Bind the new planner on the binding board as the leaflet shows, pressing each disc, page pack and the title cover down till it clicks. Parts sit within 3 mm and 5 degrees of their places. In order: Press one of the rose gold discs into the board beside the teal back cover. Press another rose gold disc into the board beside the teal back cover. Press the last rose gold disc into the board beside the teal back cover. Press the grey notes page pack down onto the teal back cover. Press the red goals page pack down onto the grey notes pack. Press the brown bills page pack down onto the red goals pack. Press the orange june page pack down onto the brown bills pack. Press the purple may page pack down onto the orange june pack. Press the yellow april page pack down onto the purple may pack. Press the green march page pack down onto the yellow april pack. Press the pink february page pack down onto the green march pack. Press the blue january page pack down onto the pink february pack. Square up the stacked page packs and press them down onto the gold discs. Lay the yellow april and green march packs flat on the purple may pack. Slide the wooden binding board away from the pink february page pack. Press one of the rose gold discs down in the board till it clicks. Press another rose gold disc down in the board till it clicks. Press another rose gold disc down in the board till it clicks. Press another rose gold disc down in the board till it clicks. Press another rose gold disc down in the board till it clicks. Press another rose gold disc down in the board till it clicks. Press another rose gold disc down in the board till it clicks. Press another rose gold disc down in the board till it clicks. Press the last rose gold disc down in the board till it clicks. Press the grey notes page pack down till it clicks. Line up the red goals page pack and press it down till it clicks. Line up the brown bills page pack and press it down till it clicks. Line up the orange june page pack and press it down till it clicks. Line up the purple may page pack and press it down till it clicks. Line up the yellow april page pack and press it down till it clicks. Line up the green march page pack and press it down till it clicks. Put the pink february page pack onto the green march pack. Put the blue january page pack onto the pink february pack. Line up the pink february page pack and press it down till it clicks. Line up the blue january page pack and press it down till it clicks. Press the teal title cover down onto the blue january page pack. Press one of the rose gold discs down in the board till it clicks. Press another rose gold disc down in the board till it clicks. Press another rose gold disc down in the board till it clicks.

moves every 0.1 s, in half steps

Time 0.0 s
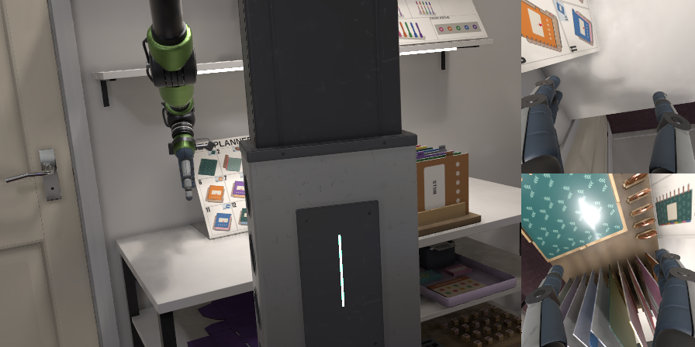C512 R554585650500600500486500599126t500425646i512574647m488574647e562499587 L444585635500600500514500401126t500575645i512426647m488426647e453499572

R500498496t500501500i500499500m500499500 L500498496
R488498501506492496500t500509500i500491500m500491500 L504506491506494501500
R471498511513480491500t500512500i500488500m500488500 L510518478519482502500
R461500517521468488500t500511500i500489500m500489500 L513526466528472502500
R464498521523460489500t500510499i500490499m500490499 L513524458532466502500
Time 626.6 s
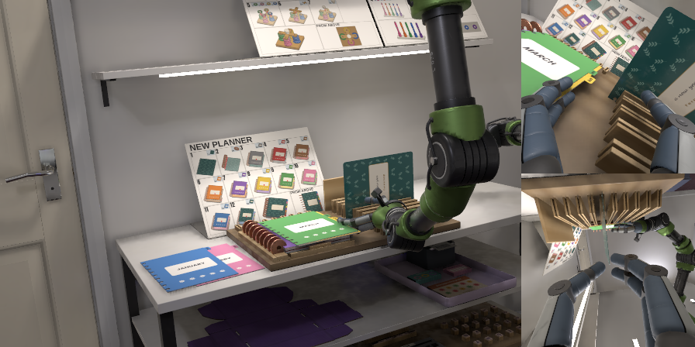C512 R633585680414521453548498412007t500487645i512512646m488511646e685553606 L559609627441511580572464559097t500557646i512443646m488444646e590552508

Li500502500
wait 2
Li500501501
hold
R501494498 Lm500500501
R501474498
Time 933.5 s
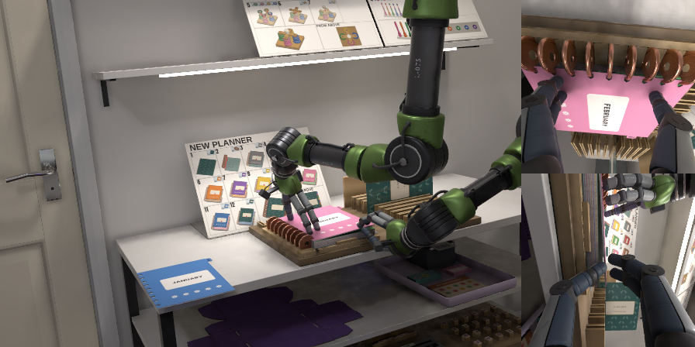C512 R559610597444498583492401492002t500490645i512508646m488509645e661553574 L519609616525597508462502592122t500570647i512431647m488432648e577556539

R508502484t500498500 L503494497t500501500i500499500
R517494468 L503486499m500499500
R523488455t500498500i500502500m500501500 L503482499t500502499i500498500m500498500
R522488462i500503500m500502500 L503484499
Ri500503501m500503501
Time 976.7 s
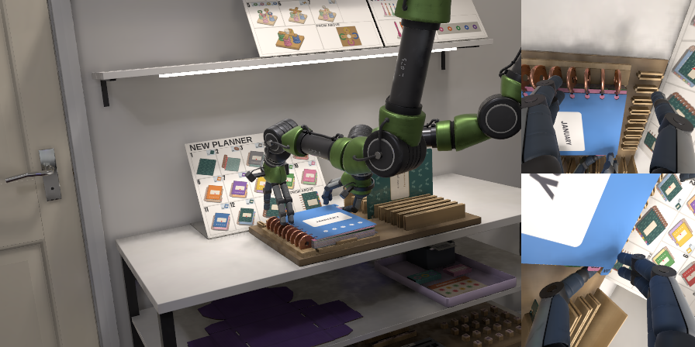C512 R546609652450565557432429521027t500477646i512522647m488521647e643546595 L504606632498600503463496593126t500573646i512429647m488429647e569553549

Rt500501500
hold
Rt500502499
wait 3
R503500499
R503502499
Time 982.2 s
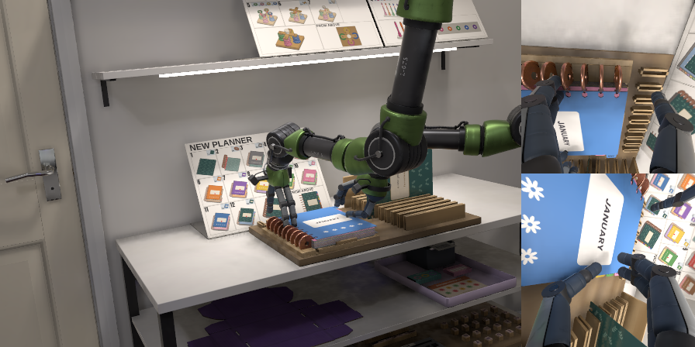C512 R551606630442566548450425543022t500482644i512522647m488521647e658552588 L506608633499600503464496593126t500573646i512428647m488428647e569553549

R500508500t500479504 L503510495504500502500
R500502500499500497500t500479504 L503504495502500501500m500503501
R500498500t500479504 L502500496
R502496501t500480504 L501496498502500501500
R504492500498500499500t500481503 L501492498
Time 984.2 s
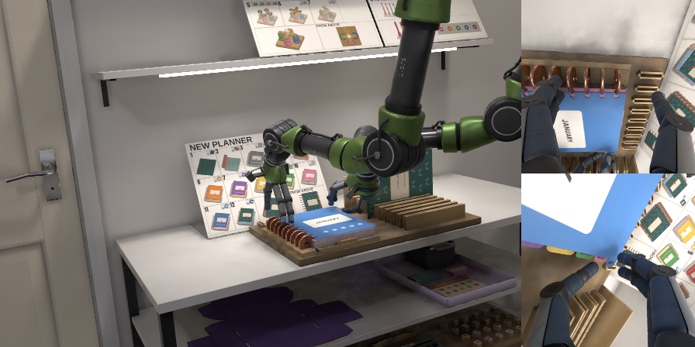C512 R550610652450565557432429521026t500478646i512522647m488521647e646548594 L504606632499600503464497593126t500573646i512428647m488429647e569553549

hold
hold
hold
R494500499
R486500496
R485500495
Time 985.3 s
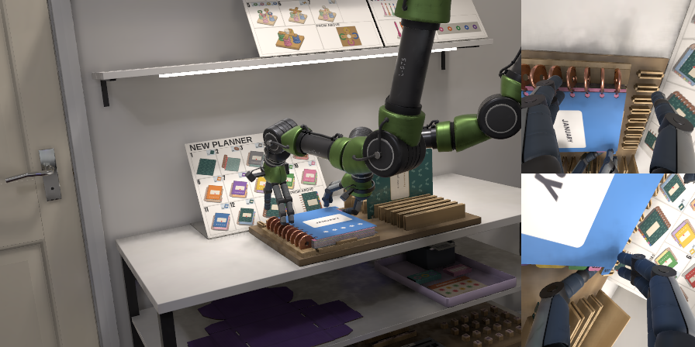C512 R546610651450565557432430521027t500477646i512522647m488521647e643546595 L504606632499600503464497593126t500573646i512428647m488429647e569553549

hold
L501498498
hold
Rt500503499
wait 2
R503494499t500503499
Rt500504499
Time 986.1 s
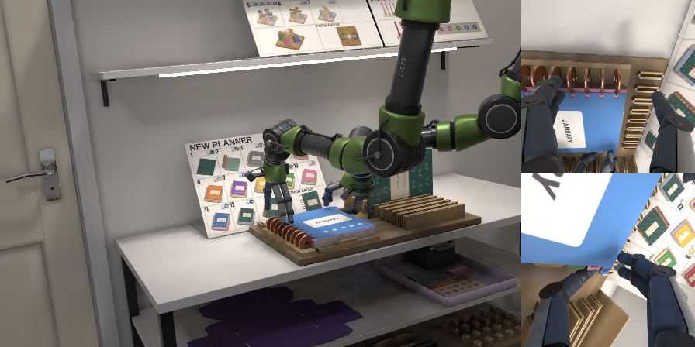C512 R546610652450565557432429521028t500476646i512522647m488521647e643546595 L504606632499600503464497593126t500573646i512428647m488429647e569553549

hold
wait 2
R503498499t500505499
R503502499
R503504499
R504504500
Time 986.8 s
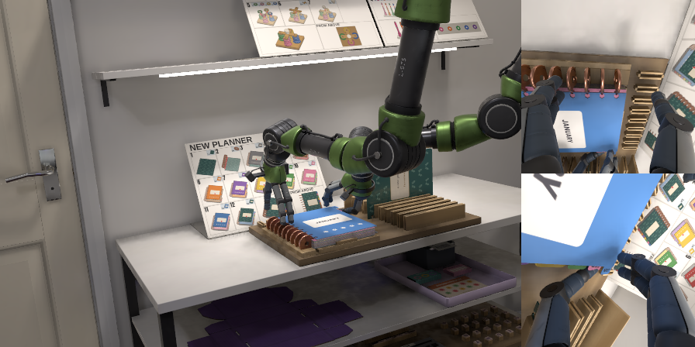C512 R547610652450565557432429521026t500478646i512522647m488521647e643546595 L504606632499600503464497593126t500573646i512428647m488429647e569553549

R511502501
R520498500t500503499
R527492495
R531486481
R533484462t500499500
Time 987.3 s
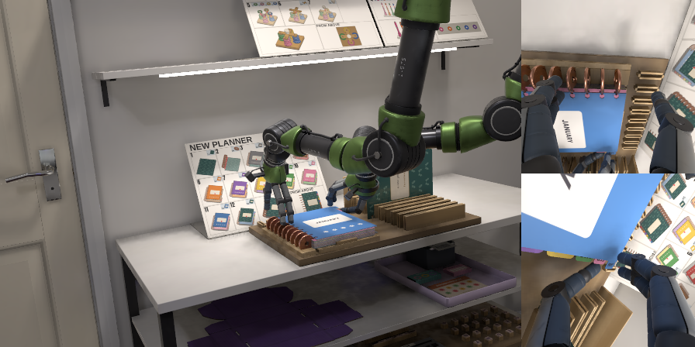C512 R550609651450565557432429521023t500481645i512522647m488521647e647548594 L504606632499600503464497593126t500573646i512428647m488429647e569553549

R535484443t500497501
R536486426
R535488419
R530492419t500499500
R524494429
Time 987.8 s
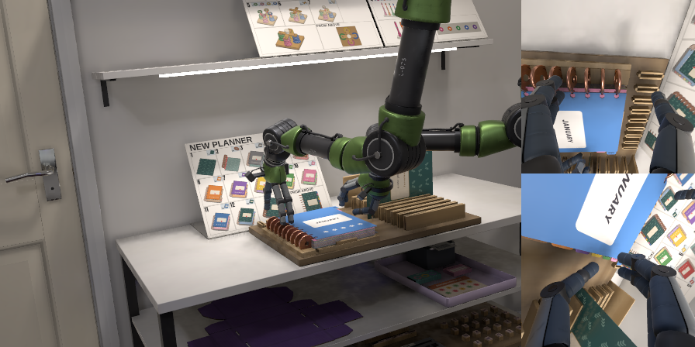C512 R557607636450565557432429521026t500478646i512522647m488521647e656552587 L504606632499600503464497593126t500573646i512428647m488429647e569553549

R513498447
R506500463
R498500479
R494500489
R493498492
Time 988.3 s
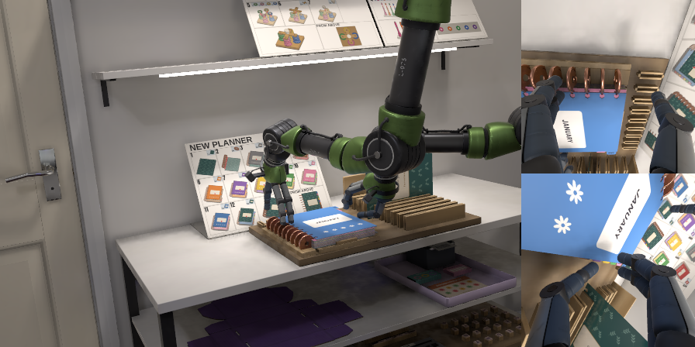C512 R557607629450565557432429521026t500478646i512522647m488521647e658553585 L504606632499600503464497593126t500573646i512428647m488429647e568553549

R494500495
R494498495
R495498497
R495498496502500501500
R495498496
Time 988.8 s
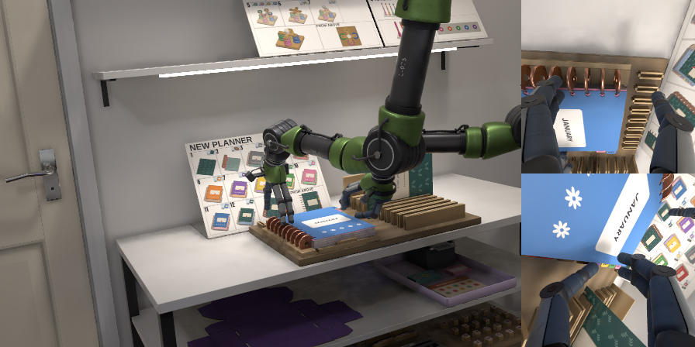C512 R556607628450565557432429521026t500478646i512522647m488521647e657552585 L504606632499600503464497593126t500573646i512428647m488429647e569553549

R497498497
hold
hold
hold
R507498503
R512498508
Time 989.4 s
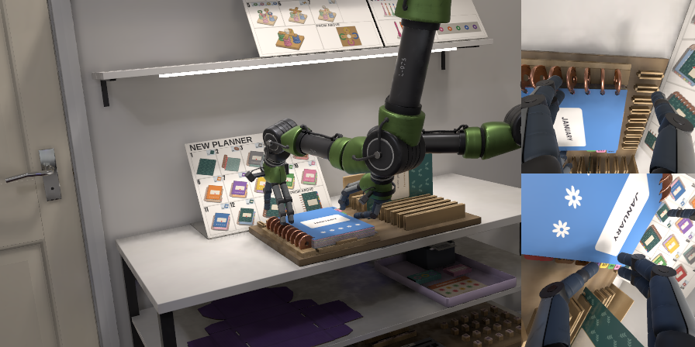C512 R555607628450565558432429521027t500478646i512522647m488521647e656552585 L504606632499600503464497593126t500573646i512428647m488429647e569553549

R517498516498500499500
R516496527
R505496546500500500500
R494498566503502499500
R479498583506504496500
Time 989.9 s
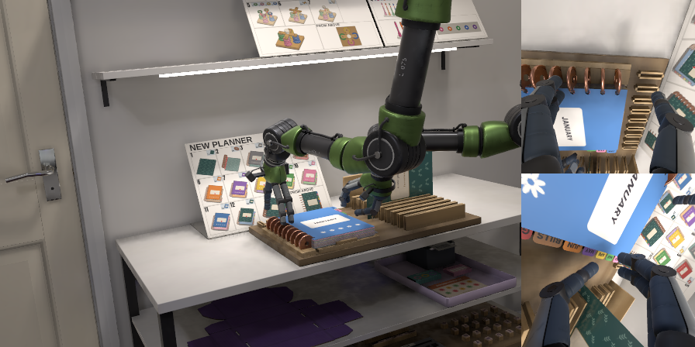C512 R556606637450565558432430521027t500478646i512522647m488521647e657552587 L504605632499600503464497593126t500573646i512428647m488429647e569553549

R470500590507506494500
R468502584506506496500
R469506576503504497500
R474510561
R477512549
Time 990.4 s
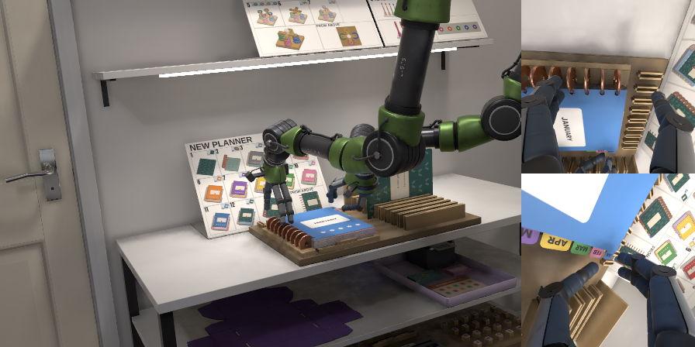C512 R550608653454564561431431521027t500478646i512522647m488521647e645547594 L504606632499600503464497593126t500573646i512428647m488429647e569553549

R482512534
R484510521
R484506510
R485504504
R487500499
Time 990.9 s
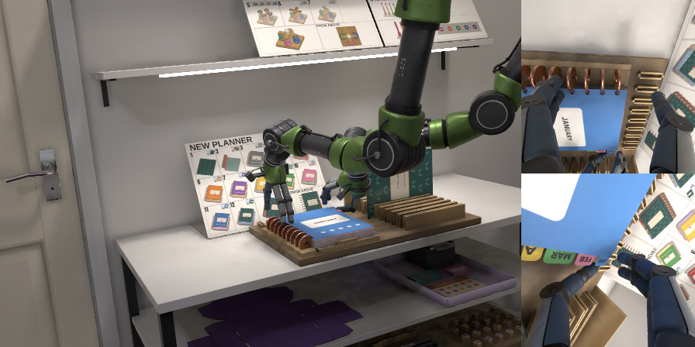C512 R546610657454564561431431521027t500478646i512522647m488521647e639544597 L504606632499600503464497593126t500573646i512428647m488429647e569553549

R489500495
R493496497
R495494496
R499492497
R501490498
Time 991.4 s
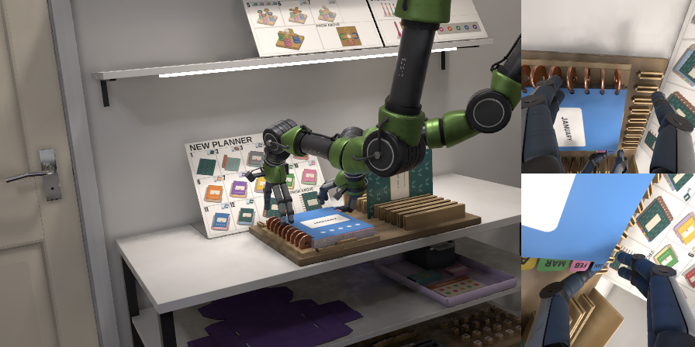C512 R544610657454564561431431521027t500477646i512522647m488521647e637542597 L504606632499600503464497593126t500573646i512428647m488429647e569553549

R501490498
R503492499
R503494497
hold
R503496497t500501500
hold
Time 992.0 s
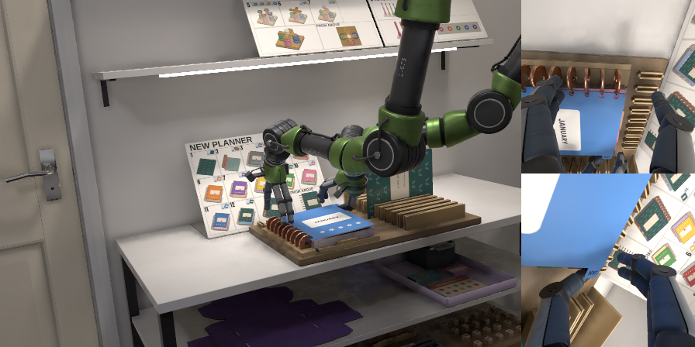C512 R544608657454564561431431521027t500477646i512522647m488521647e637543597 L504606632499600503464497593126t500573646i512428647m488429647e569553549

R503498497
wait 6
L495498496500498500500
L488500492
L484504492
R501500498 L485508493
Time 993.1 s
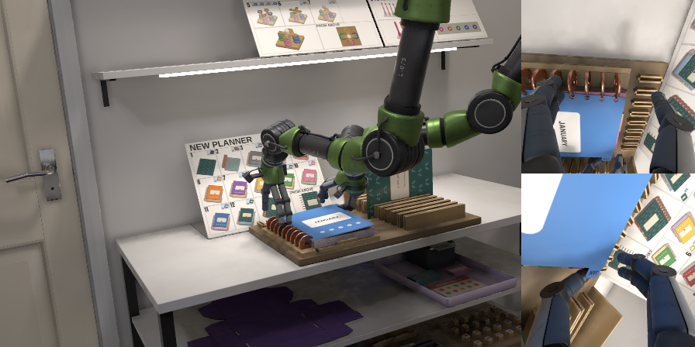C512 R544608657454564561431431521026t500478646i512522647m488521647e637543597 L502606631499600503463497593126t500573646i512428647m488429647e568553549

L493510497
R503502499 L497512497
R503500499 L503512499
R501500498t500500499 L503508499
R498498499 L504504500
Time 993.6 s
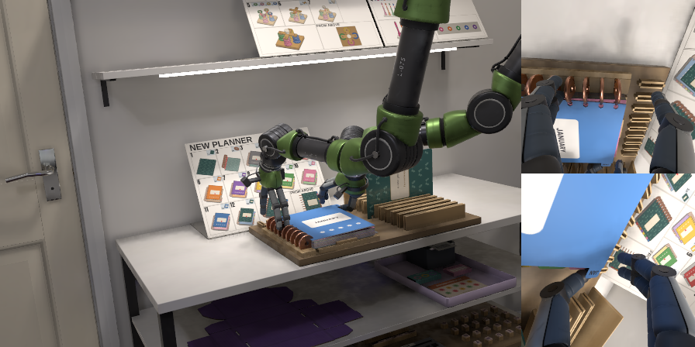C512 R544609657454564561431431521026t500478645i512522647m488521647e637543597 L501609631499600503463497593126t500573646i512428647m488429647e567553549

R497498501
R497498503
R497498503
R495498502
R495498502
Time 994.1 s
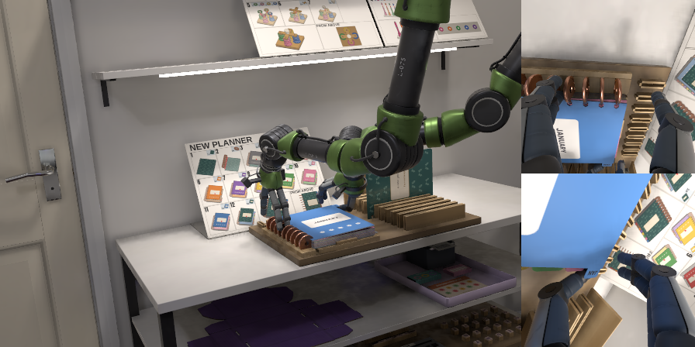C512 R543609657454565561430431521027t500477645i512522647m488521647e636542598 L501609631499600503463497593126t500573646i512428647m488429647e568553549

R494498504t500502501
R494496504
R495496502
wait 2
R501498498t500503499
R503500499
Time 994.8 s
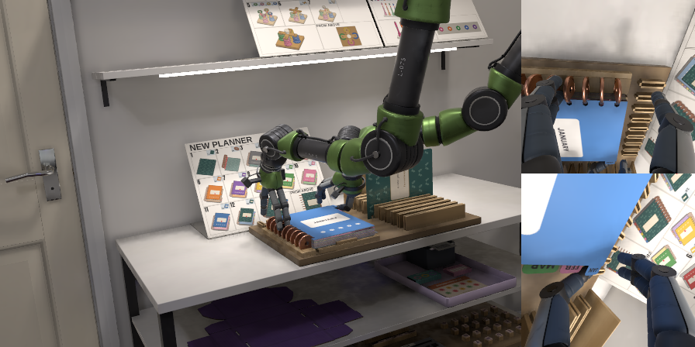C512 R542609658454564561430431520028t500476646i512522647m488521647e635541598 L501609631499600503463497593126t500573646i512428647m488429647e567553549

Rt500504499
R503502499
R503502499
R503504499
R503504499
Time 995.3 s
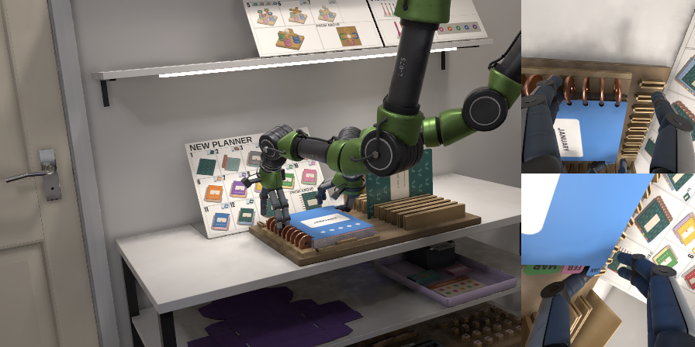C512 R543610658454564561430431520025t500479645i512522647m488521647e635541598 L501609631499600503463497593126t500573646i512428647m488429647e567553549

R504504500
R506502501t500500499
R510500502
R514500502t500499500
R520498500
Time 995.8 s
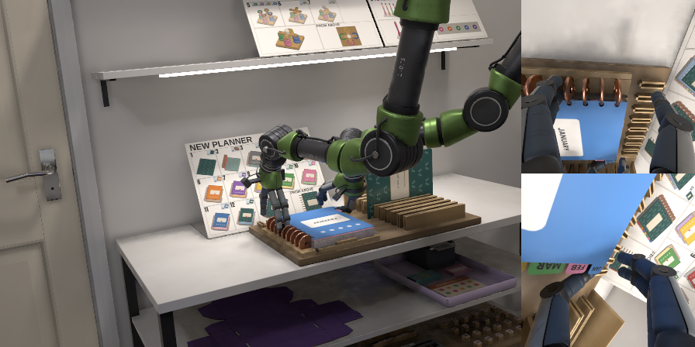C512 R543611658454564561431431521025t500479645i512522647m488521647e636542598 L501609630499600503463497593126t500573646i512428647m488429647e567553549

R524498496t500498501 L503498499
R525494494
R519496493
hold
hold
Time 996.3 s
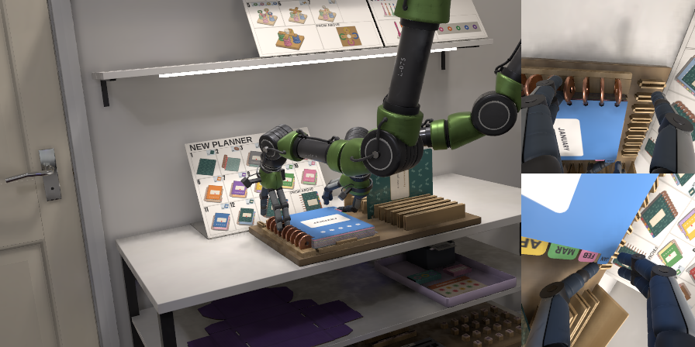C512 R547610658454564561431431521026t500478646i512522647m488521647e640544597 L501609630499600503463497593126t500573646i512428647m488429647e567553549

hold
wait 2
R509490491 L501492498
R516484479502502501500 L501488498499500502500
R525474465498502504500 L503482499
R528468453494504508500 L510482502
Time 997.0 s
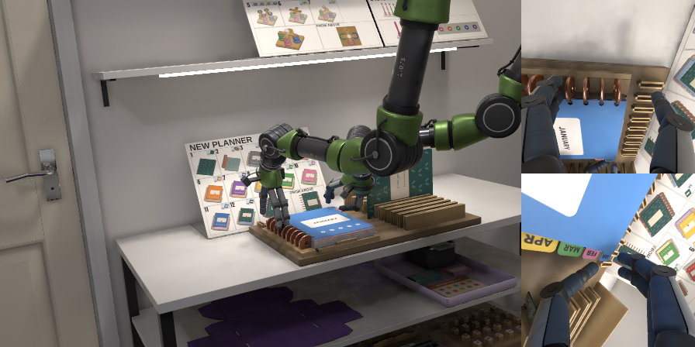C512 R549608655454564562431431521026t500478646i512522647m488521647e643546595 L501608630499600503463497593126t500573646i512428647m488429647e568553549

R528466445488504512500 L517486506
R523470436483504514500 L524492509
R513478429478506519500 L523500508
R504488425475506521500 L517504506
R498494424474506523500 L510504502
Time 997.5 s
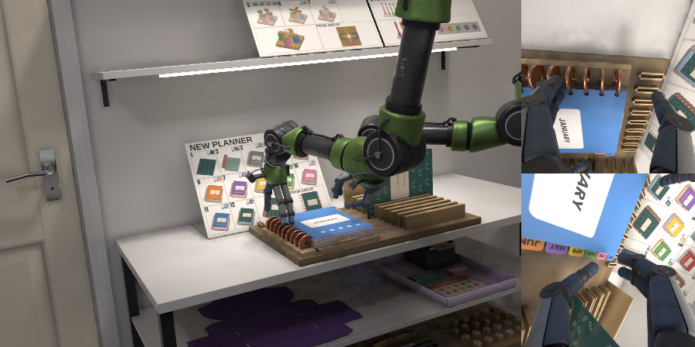C512 R552603641449566555440427533026t500478646i512522647m488521647e653551590 L504607632498600503463497593126t500573646i512428647m488429647e569553549

R496498428475506521500 L506502501
R496504446482504516500
R498510466
R500514485496500505500 L503502499
R500514496 L503504499502500501500
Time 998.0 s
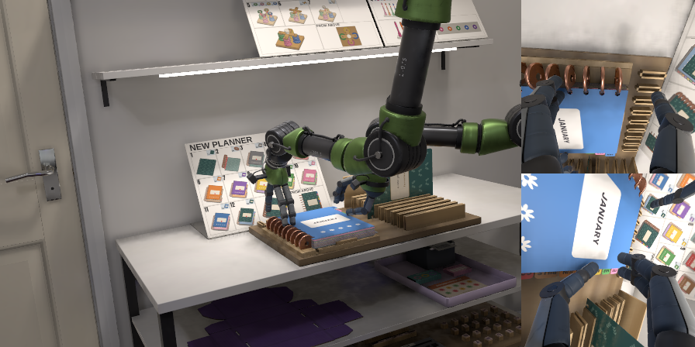C512 R551604630444567549449425543026t500478646i512522647m488521647e657552588 L505607632498600503463497593126t500573646i512428647m488429647e569553549

R501512498 L503508499
R503510499 L503510497504500502500
R503512499502500501500 L502514496504500502500
R503514499 L503518495504500502500
R503514499502500501500t500495502
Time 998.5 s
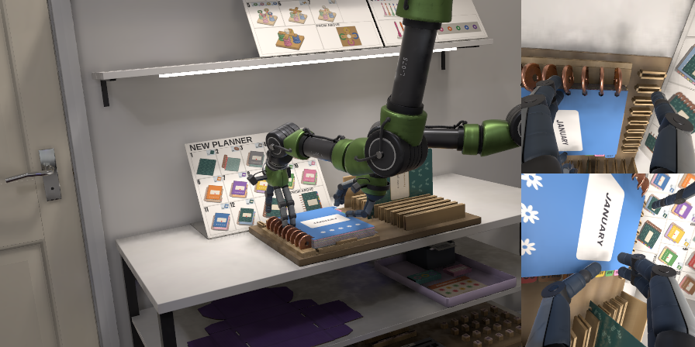C512 R551606630443566549450425543022t500482644i512522647m488521647e657552588 L505608632498600504463495593126t500573646i512428647m488428646e569553549

R502514501 L504516495503500503500
Rt500492503
R499512502502500501500t500490503 Lm500502501
Rt500488503 L503516495
Rt500486504
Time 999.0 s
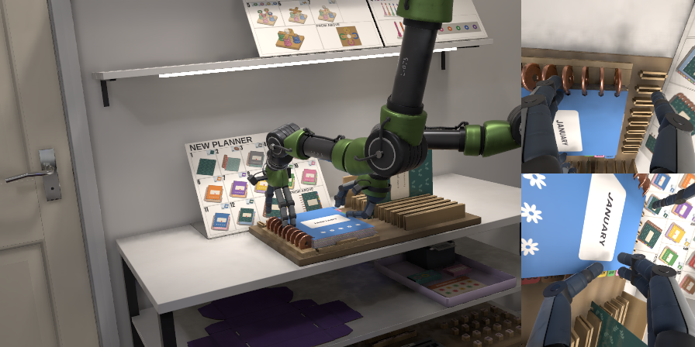C512 R552607630443565549450424543020t500485644i512522647m488521647e658552588 L505608632498600503463496593126t500573646i512428647m488428646e569553549

Rt500485504 Lm500502502
Rt500484504 Lm500503502
Rt500482504
Rt500481504
Rt500481504
Rt500480504 L503514495m500504502
R499506502498500499500t500479504 L503510495504502502500
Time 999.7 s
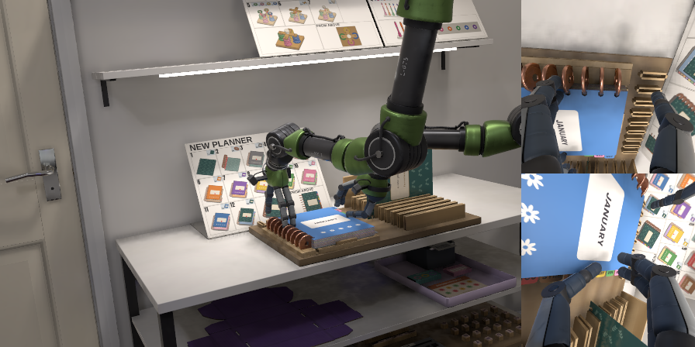C512 R551606630442565549451424542022t500482644i512522647m488521647e658552588 L505608632498600503462496593126t500573646i512428647m488428647e569553549

R499500502t500479504 L502504496502502501500
R499498502499500497500t500479504 L502500496m500504501
R502496501499500497500t500480504 L501496498502500501500
R504492500t500482503 L501492498
R507488499 L501488498
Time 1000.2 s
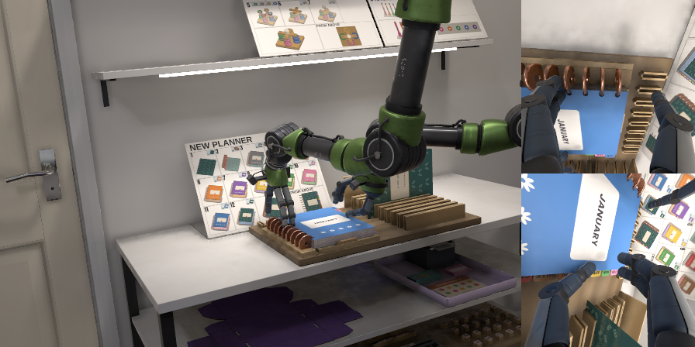C512 R551604631443566549450425543032t500472647i512522647m488521647e657552588 L504608632499600503463497593126t500573646i512428647m488431647e569553549

R516486499t500487502 L503488499m500501500
R522484504501500498500t500491501 L503488499m500498499
R519490520505498494500t500495500 L501488498
R508496539510498492500t500500499 L497488497
R498502556515496487500t500510498
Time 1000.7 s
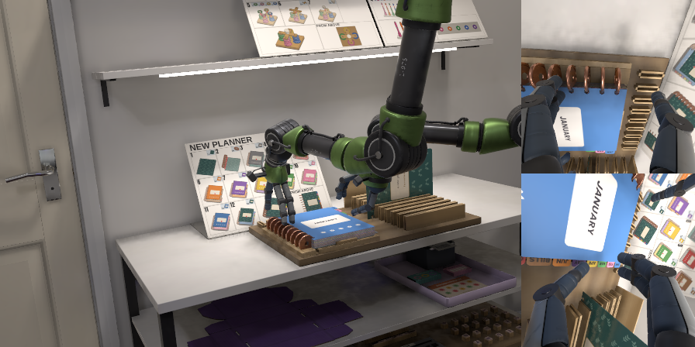C512 R553602635445567550447425540040t500465648i512522647m488521647e658552588 L504606632498600503463496593126t500573646i512428647m488430647e569553549

R493504567518496484500t500513498 Lm500499500
R493504574522494481500t500511498
R491506573522494481500
R490512566521496483500
R487518556518496484500
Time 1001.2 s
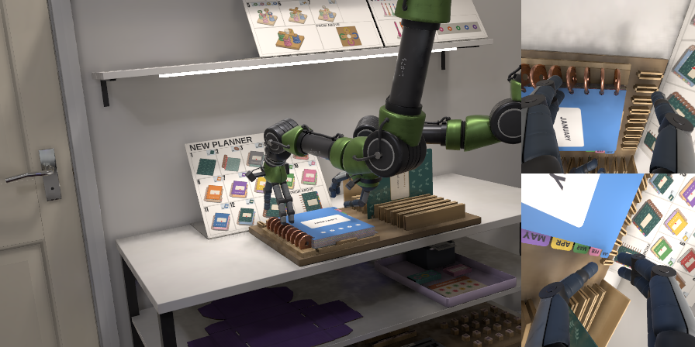C512 R551604650451565558436428527027t500477646i512522647m488521647e649549593 L504605632498600503463496593126t500573646i512428647m488429647e569553549

R485526546517496486500t500501500
R482528538514496489500
R485526528
R487520518503500497500
R494512508
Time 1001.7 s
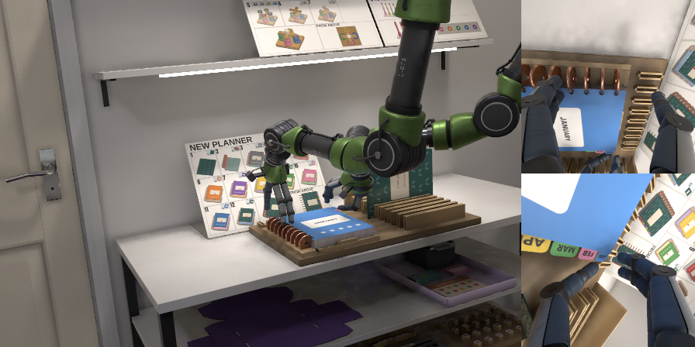C512 R547609657454564562431431521026t500478646i512522647m488521647e641545596 L504606632498600503463496593126t500573646i512428647m488429647e569553549

hold
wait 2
R494500499
R487502499
R484500497
R489500495
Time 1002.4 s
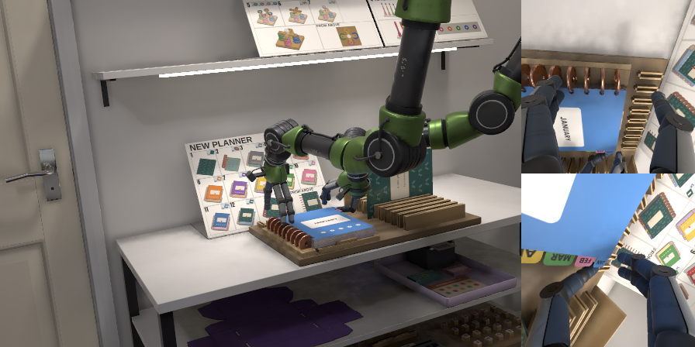C512 R545610657455564562431431521026t500478646i512522647m488521647e638543597 L504606632498600503463496593126t500573646i512428647m488429647e569553549

R493496497
R497496497
R499494497 L503498499
R501494498
R501494498
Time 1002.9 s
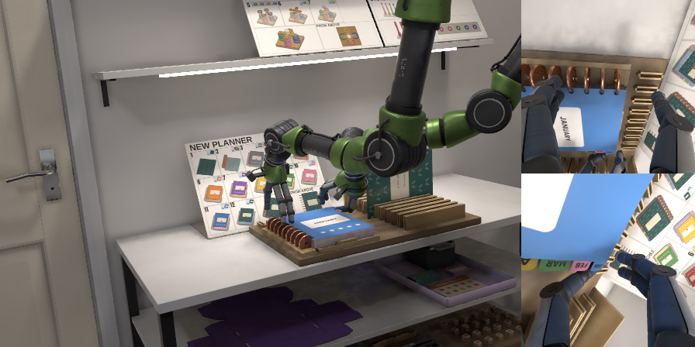C512 R544610657455564562431431521027t500478646i512522647m488521647e637543597 L504606632498600503463496593126t500573646i512428647m488429647e569553549

R503494499
R503494499
R503494499
hold
hold
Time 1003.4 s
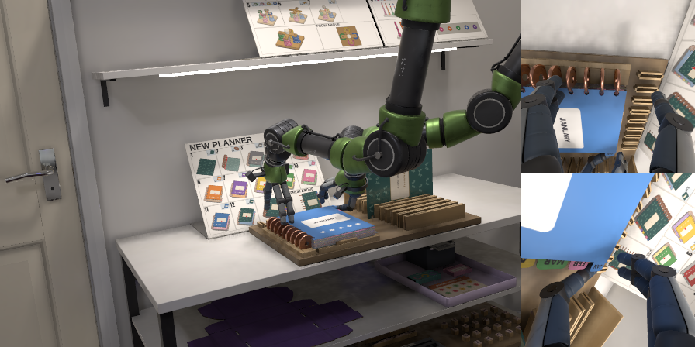C512 R544609657455564562431431521027t500477646i512522647m488521647e637543597 L504606632498600503463496593126t500573646i512428647m488429647e569553549

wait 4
R503500499
R503504499
hold
R503504499
R503504497
R507504499
